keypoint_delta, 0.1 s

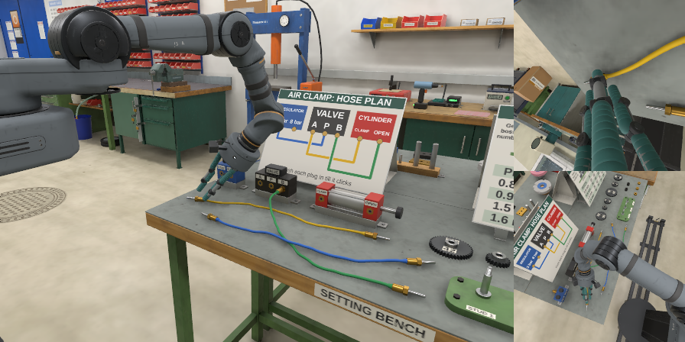R -150 399 938, -61 77 16, 75 63 -18, 25. Camera 1283, 0 34 94, 100 0 0

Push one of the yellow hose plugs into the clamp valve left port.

R498512501501500500502500500
